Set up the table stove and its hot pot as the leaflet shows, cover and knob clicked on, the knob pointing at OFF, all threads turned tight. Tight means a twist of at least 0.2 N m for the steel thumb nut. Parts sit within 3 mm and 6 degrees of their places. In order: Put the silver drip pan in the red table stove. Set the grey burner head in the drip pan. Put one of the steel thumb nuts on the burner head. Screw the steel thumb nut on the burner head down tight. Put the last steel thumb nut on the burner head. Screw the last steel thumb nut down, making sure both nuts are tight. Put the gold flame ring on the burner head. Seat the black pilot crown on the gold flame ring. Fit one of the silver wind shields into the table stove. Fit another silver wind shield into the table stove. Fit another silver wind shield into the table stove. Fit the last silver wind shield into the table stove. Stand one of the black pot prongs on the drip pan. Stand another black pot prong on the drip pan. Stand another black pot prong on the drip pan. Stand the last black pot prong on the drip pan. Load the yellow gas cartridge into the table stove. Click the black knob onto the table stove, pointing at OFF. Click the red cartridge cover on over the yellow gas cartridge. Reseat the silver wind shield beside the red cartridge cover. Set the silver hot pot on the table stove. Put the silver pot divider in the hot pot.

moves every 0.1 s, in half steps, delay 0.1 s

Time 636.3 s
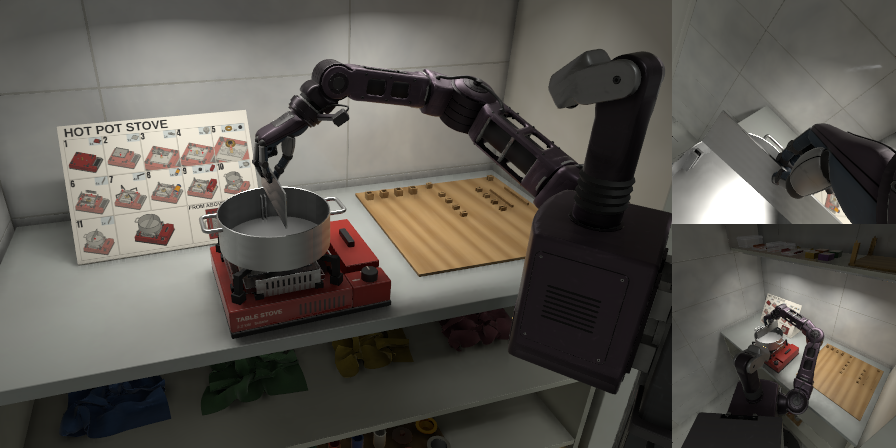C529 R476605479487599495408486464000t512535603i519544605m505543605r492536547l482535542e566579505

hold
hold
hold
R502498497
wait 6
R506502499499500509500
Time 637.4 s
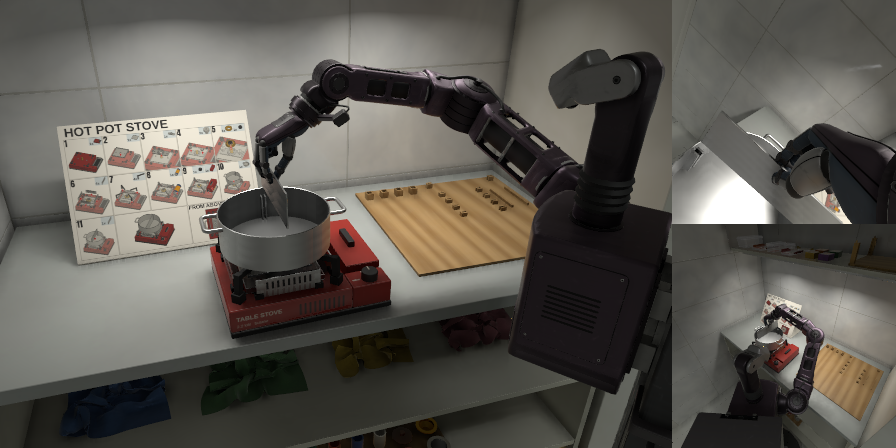C529 R476605479487599495408486465000t512535603i520544605m505543605r492536547l482535542e566579506

R512508501495502518500
R517516504490502529500
R521520505488500535500
R521522505489500538500e560528543
R521518502488500535500
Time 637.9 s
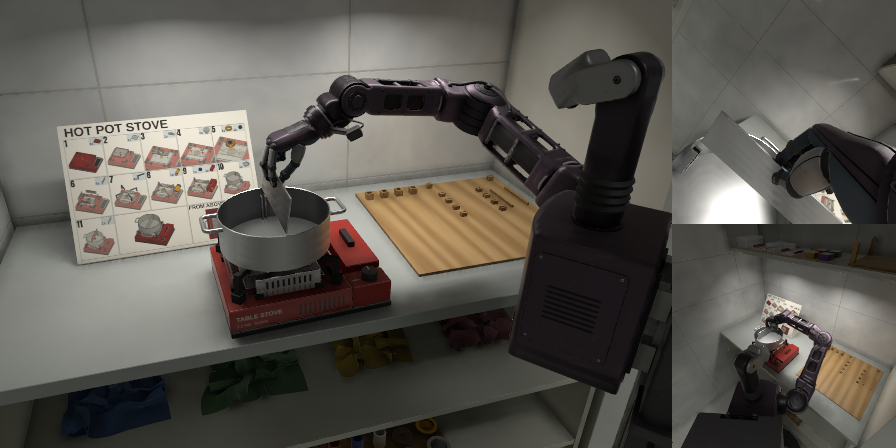C529 R478608481469594490412467467000t512535603i520544605m505543605r492536547l482535542e575583514

R516514498491500528500
R511510498495500518500
R505506496497500508500
hold
hold
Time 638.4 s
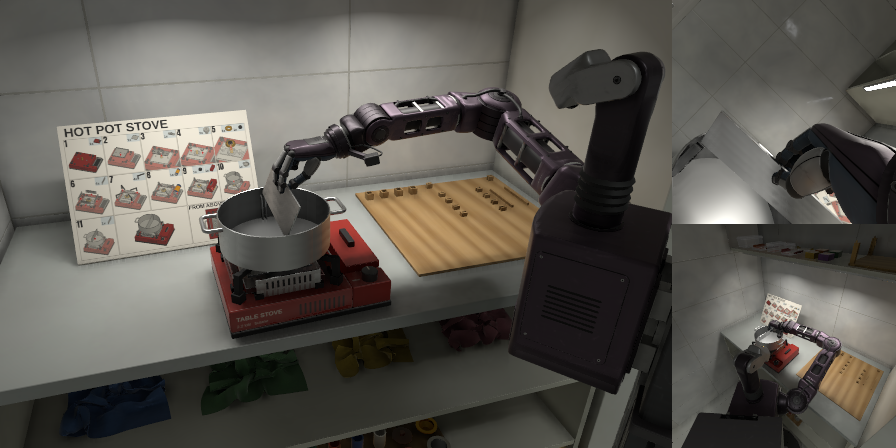C529 R481611481449585484421447470000t512535603i520544605m505543605r492536547l482535542e584587519

hold
R501498498
hold
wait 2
R501502498499498504500
R501504498498498506500
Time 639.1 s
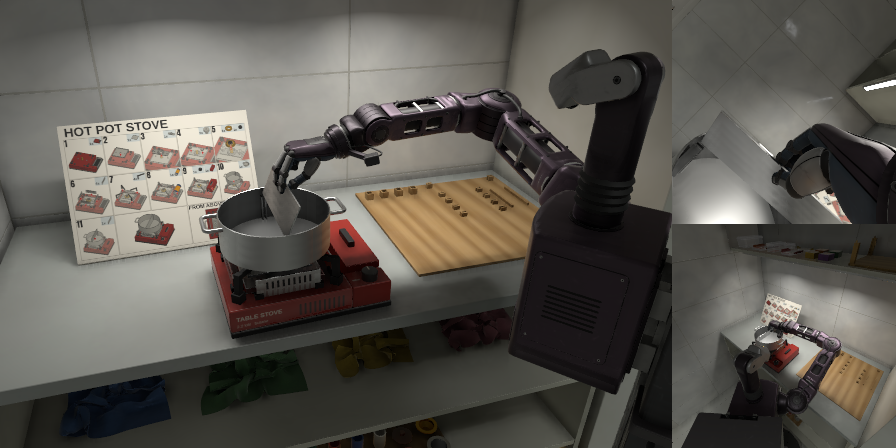C529 R481611481449585484421447470000t512535603i520544605m505543605r492536547l482535542e584588519

R501506498
hold
R502504497
hold
R501502498501500496500
